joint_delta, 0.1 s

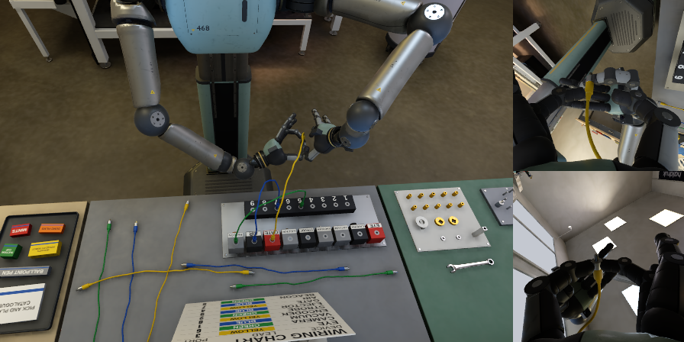R joints 46 2 -122 65 46 46 -4, 303 261 232, -28 91 31, -89 -37 27, 6, tips 0 -14 128, 23 79 145, 0 9 131, -23 81 144. L joints 100 54 -124 108 -72 35 -62, 337 265 250, -55 -28 -79, 81 -42 -41, 32, tips 0 25 129, 23 -102 129, 0 -24 130, -23 -102 129. Torso joints 850. Base. Camera 979 -16 1049, -55 10 -83, 10 99 5

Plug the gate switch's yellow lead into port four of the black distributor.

R498500502498501503500494t500516488i500500500m500475481r500500500 L500500501500500500501501t500500500i500500500m500500500r500500500
